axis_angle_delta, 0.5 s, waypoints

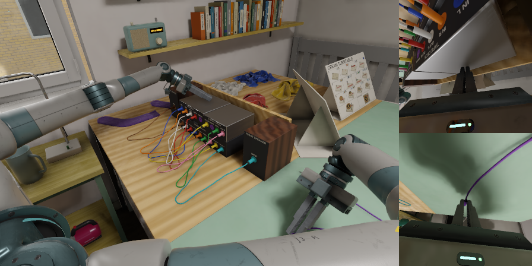R 507 -410 51, -60 28 -75, -42 -91 1, 10. L 940 123 175, 44 -70 -56, 85 53 1, 3. Base. Camera 98 -420 595, 69 50 -53, 56 -83 -7

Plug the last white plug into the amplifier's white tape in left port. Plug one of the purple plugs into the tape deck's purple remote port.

right position: -1.5 14.3 2.8; rotation: 0.02 0.01 -1.00 36.1; gripper: 0.0
left position: -0.1 0.1 -1.9; rotation: 0.76 0.65 0.03 2.1; gripper: 0.7
base: 0.0 0.0 0.0
